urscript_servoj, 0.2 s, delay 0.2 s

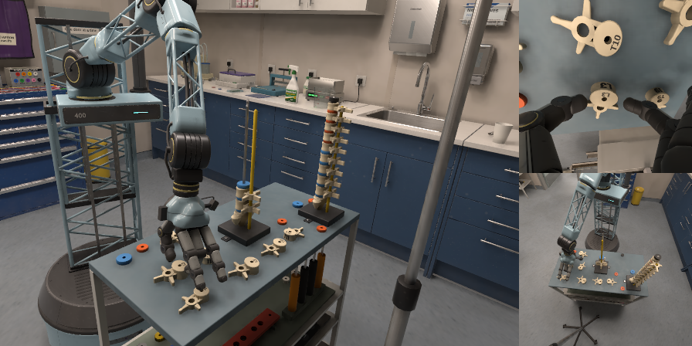R joints -26 59 -26 88 23 32 -20, 827 77 33, 12 -15 -98, 96 25 9, 55, tips 0 -40 163, 30 124 157, 0 38 165, -30 125 156. Torso joints 571. Camera 1521 -140 557, -79 49 -36, 50 86 6
servoj([-0.4575, 1.0340, -0.4482, 1.5429, 0.4048, 0.5561, -0.3511])
rq_move(163)
set_thumb([0.000, -0.040, 0.163])
set_index([0.030, 0.124, 0.157])
set_middle([0.000, 0.038, 0.165])
set_ring([-0.030, 0.125, 0.156])
set_torso([0.571])

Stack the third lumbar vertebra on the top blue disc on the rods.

servoj([-0.4499, 1.0580, -0.4363, 1.5363, 0.4092, 0.5351, -0.3505])
rq_move(164)
set_index([0.030, 0.125, 0.157])
